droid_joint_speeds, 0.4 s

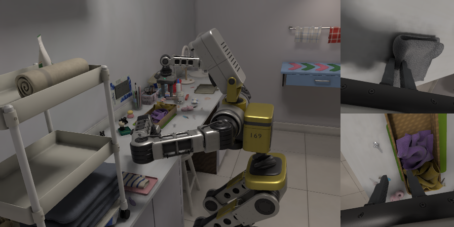R joints 126 49 -118 76 111 -96 -64, 496 -348 933, 0 0 -100, 100 -7 0, 40. L joints 88 38 -92 107 100 -62 63, 411 29 782, -3 -47 -88, -5 -88 47, 13. Torso joints 235. Base. Camera -159 1219 1492, 35 -86 -37, -93 -36 -6

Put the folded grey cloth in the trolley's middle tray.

[0.00, 0.00, 0.00, 0.00, 0.00, 0.00, 0.00, 0.64, 0.01, -0.02, 0.01, -0.01, 0.00, -0.01, 0.01, 0.96, 0.000, 0.000, 0.000, 0.000]
